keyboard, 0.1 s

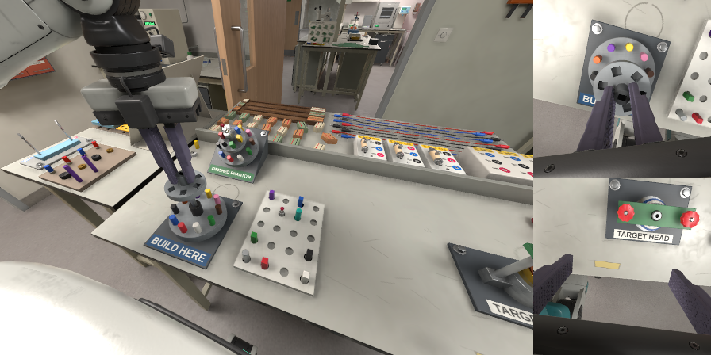R 399 179 48, 0 100 0, 93 0 -36, 128. L -165 233 256, 0 100 0, 100 0 8, 19. Base. Head 21 43. Camera 382, 0 68 73, 100 0 0

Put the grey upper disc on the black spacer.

L> f6 x9
